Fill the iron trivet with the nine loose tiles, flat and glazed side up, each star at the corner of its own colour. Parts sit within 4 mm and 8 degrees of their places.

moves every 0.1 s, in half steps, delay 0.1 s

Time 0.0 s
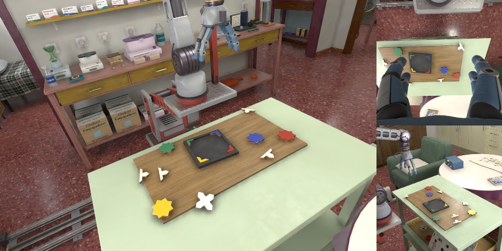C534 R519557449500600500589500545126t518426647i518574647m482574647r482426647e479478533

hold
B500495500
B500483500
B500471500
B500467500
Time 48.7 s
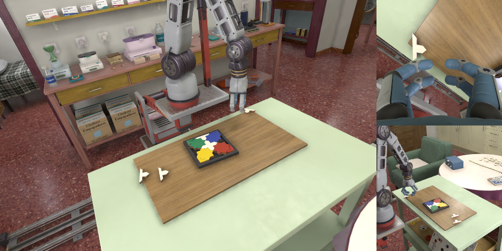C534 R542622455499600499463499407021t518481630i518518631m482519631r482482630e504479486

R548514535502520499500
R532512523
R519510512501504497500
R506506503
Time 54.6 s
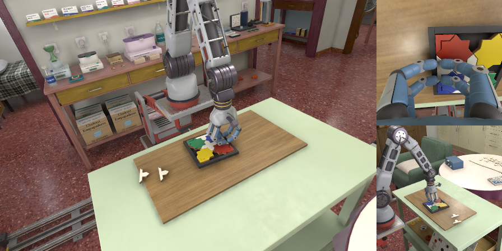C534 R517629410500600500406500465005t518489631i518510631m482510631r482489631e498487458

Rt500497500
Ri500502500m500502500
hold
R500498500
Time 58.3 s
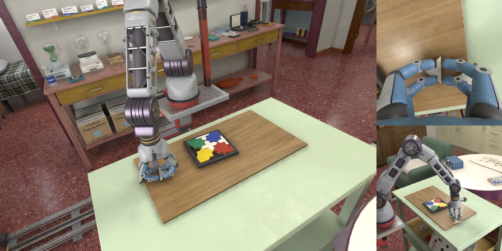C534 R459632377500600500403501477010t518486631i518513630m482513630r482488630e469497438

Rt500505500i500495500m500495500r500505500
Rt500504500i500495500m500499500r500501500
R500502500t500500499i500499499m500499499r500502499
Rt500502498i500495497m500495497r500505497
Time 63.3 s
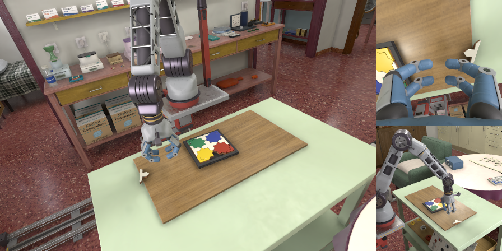C534 R458621385500600500402500481021t518482630i518519631m482518631r482481631e470490449

R426508466500510500500
R439510473498508501500
R454514480498506501500
R472514488
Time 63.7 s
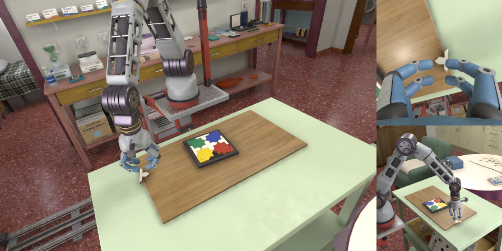C534 R445623379500600500401500487021t518482630i518519631m482518631r482481631e463494444

R486512492
hold
R500502500
hold
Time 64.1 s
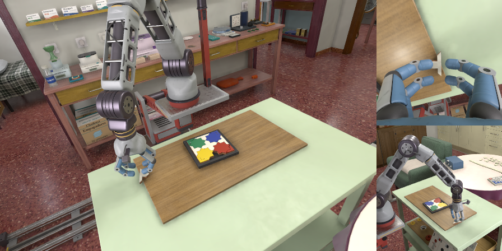C534 R443625378500600500401500488021t518482630i518519631m482518631r482481631e462495443

R500500500
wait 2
R500514500t500504501i500497500m500496500r500504500
R498528501t500502500i500498499m500497499r500503499
R497530499t500504498i500494497m500494497r500506497
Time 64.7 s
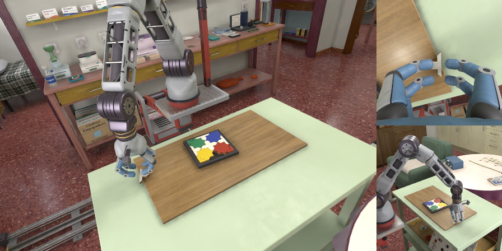C534 R443628378500600500401500487017t518484631i518517630m482516631r482484631e461497441

R500520500t500501500i500498500m500498500r500502500
R500514500t500501500i500498500m500498500r500502500
R500510500t500502500i500496499m500495499r500505499
R500508500t500501501i500498501m500498501r500502501
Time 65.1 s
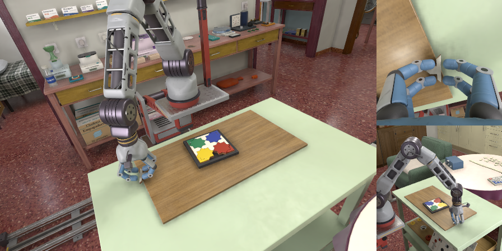C534 R442631378500600500401500488012t518486630i518514630m482513630r482487630e461498439

Rt500504501i500496501m500496501r500504501
R500502500t500504500i500497501m500497501r500503501
Rt500504500i500496500m500495500r500505500
Rt500504500i500495500m500498500r500501500
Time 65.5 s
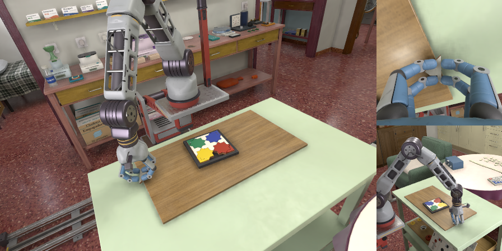C534 R442632378500600500401500487004t518490630i518510630m482510631r482490631e461498439

Rt500499500m500500499
Rt500501499i500498499m500497498r500503498
Rt500503497i500495496m500494496r500506496
R500500500m500494497
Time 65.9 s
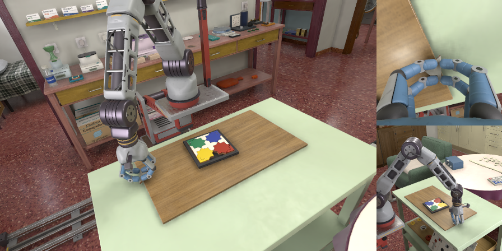C534 R442632378500600500401500488003t518490630i518509631m482510630r482490631e461498439

R500492500i500494496m500493497r500507497
R503480501t500504498i500493496r500508496
R508468502500494500500t500505497i500492495m500492496
R518460504500486500500m500491495r500510495
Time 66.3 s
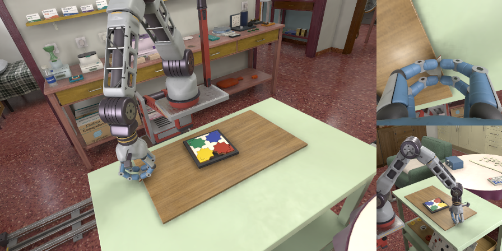C534 R443628378500600500401500486003t518490630i518509630m482509631r482490631e462497441

R535462505501472502500t500506496i500491494m500490494r500510494
R551472508501458502500i500490493r500511493
R563482510502448499500
R567486513502444499500
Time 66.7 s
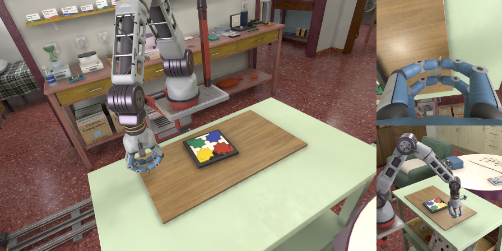C534 R453622380500600500409500458003t518490630i518509630m482509631r482490631e468492446

R567492513500444500500
R567494513500444500500
R569496512500444500500
R569498512502444499500
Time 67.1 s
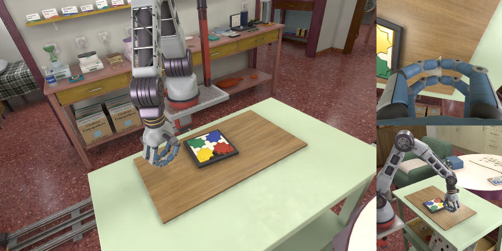C534 R468620383499600500434499424003t518490630i518509630m482509631r482490631e475490449

R569500512501446497500
R569502512499446498500
R570502513500444500500
R570504513500444500500
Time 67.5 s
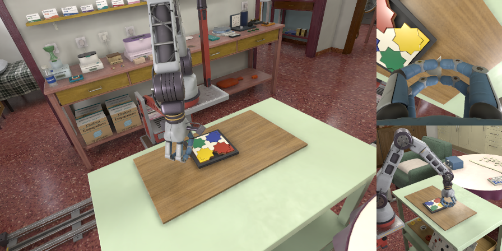C534 R483620386499600500471500404003t518490630i518509630m482509631r482490631e481489451

R571506512502444499500
R571508512502446499500
R567510513500448500500
R562510513499454498500
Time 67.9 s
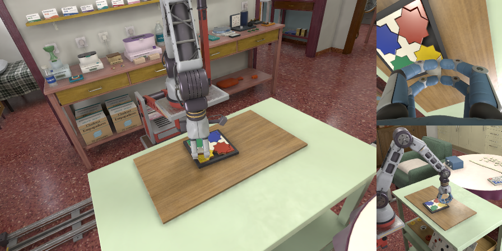C534 R498622389499600500511500401003t518490630i518509630m482509631r482490631e488489451

R554512511499462498500
R543512508500470500500
R528512505502482499500
R517510502502492499500
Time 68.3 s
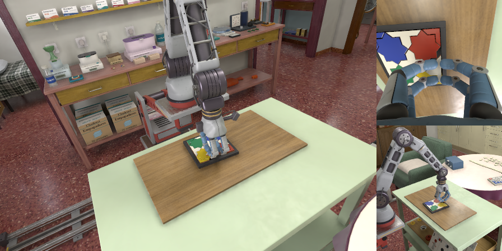C534 R507625391499600500534501406003t518490630i518509630m482509631r482490631e493490450

R507506501
hold
R500500500499500498500
hold
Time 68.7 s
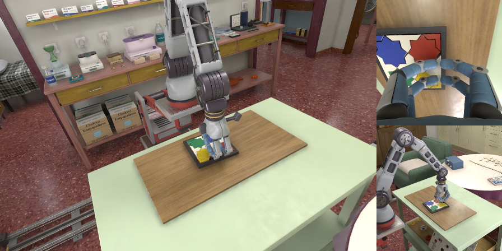C534 R508625391500600500535500406003t518490630i518509630m482509631r482490631e493490450

hold
R500506500
R500512500500498500500
R500512500
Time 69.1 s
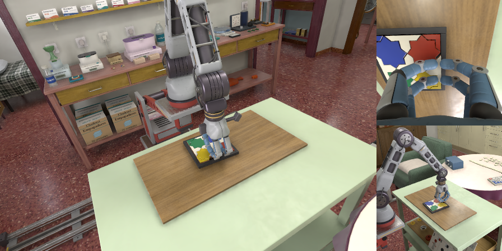C534 R508627391500600500535500406003t518490630i518509630m482509631r482490631e493491449

R500508500
R500508500
R500508500t500504498i500492495m500492496r500509495
R500506500t500501499i500497498m500497498r500503498
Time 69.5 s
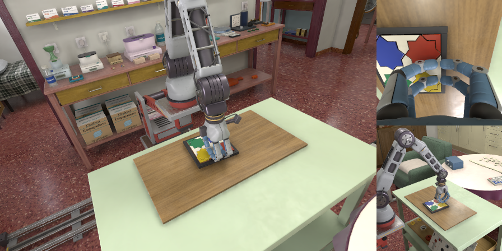C534 R508629391500600500536500407003t518490630i518509630m482509631r482490631e494492448

R500504500t500499500i500501500m500501500r500499500
hold
Rt500499500i500502500m500502500r500499500
Rt500498500i500502500m500502500r500498500
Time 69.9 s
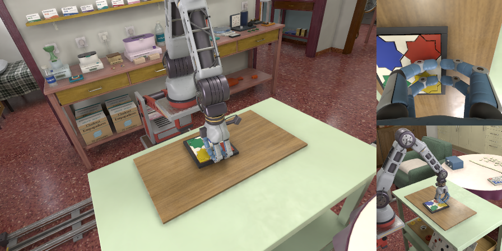C534 R508629391500600500536500407005t518489630i518510630m482510631r482489631e494492447

Rt500496500i500504500m500504500r500496500
Rt500497500
Rm500503500
hold
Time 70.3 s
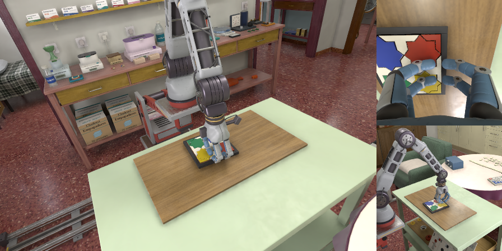C534 R508629391500600500536500407012t518486630i518514630m482514631r482486631e494492447

R500492500
R500482500t500499500i500501500m500501500r500499500
R497468506t500495500i500505500m500505500r500495500
R495460515t500492501i500508500m500508500r500492500
R489448529t500489502i500511500m500511500r500489500
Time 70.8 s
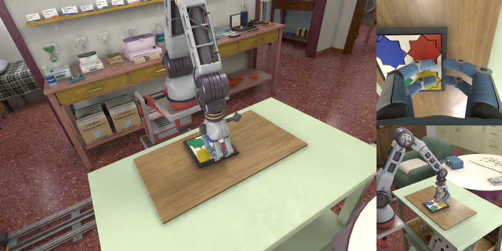C534 R508624392500600500536500407017t518483630i518516630m482517631r482483631e492489452

R486440540501500502500t500489502i500512500m500511500r500489500
R485438546t500489502i500512502m500512501r500488501
R486444545t500489505i500512506m500512506r500488506
R486450536t500489509i500511510m500512510r500488510
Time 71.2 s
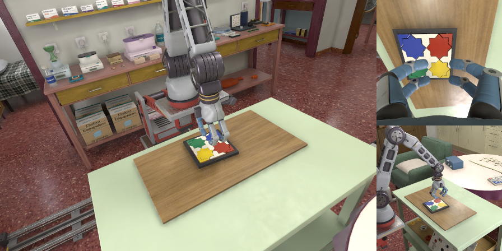C534 R505612400500600500536500407044t518470633i518529631m482529631r482471632e488481467

R490460527t500489512i500508511m500510512r500488513
R495472515t500489509i500511510m500511510r500491509
R498482508t500491506i500510507m500509507r500492506
Rt500495502
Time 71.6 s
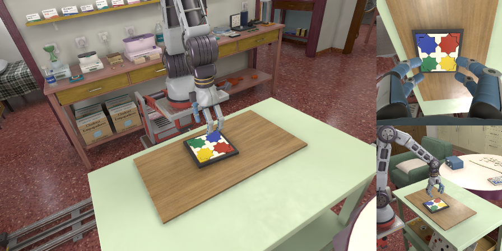C534 R503604405500600500536500407071t518456645i518543644m482544645r482456645e486479475

Ri500503501m500502501
hold
hold
hold
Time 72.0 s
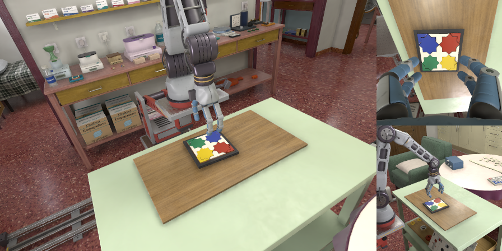C534 R503603405500600500536501407080t518452647i518548646m482548647r482452646e486479475

hold
hold
hold
hold
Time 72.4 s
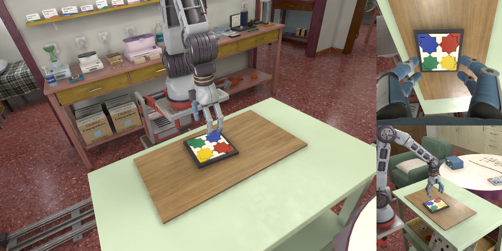C534 R503603405500600500536501407080t518452647i518548646m482548647r482452647e486479475

hold
hold
hold
hold
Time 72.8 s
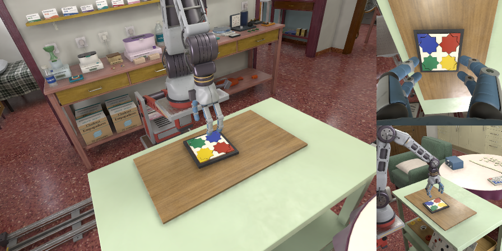C534 R503603405500600500536501407080t518452647i518548646m482548647r482452647e486479475

done
